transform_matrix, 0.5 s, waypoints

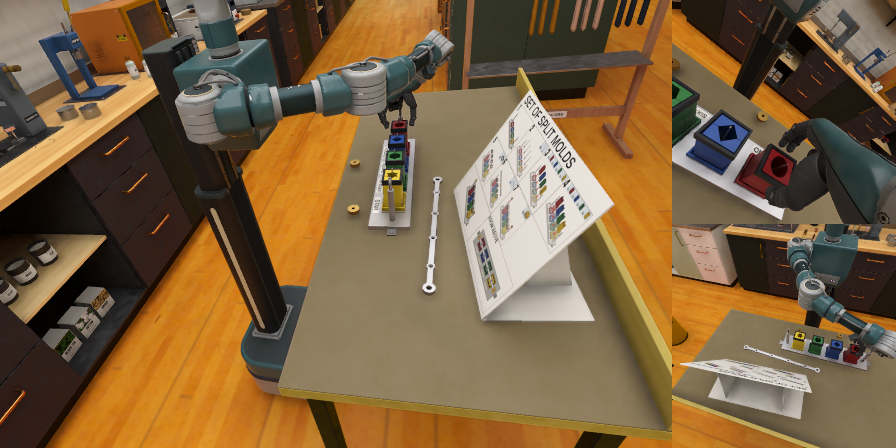R 406 251 965, 0 -1 -100, -100 -6 0, 58, tips 15 10 124, 24 83 125, 7 83 125, -10 41 63, -22 39 57. Base. Camera 551 -836 1481, -27 73 -62, 96 23 -14
matrix: 0.057 -0.998 0.002 0.406 -0.998 -0.057 -0.005 0.251 0.006 -0.001 -1.000 0.965; gripper: 0.058; thumb: 0.015 0.010 0.124; index: 0.024 0.083 0.125; middle: 0.007 0.083 0.125; ring: -0.010 0.041 0.063; little: -0.022 0.039 0.057
base: 0.000 0.000 0.000

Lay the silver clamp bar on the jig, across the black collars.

matrix: 0.048 -0.999 0.001 0.439 -0.999 -0.048 -0.007 0.171 0.007 0.000 -1.000 1.009; ring: -0.010 0.040 0.065; little: -0.021 0.039 0.060
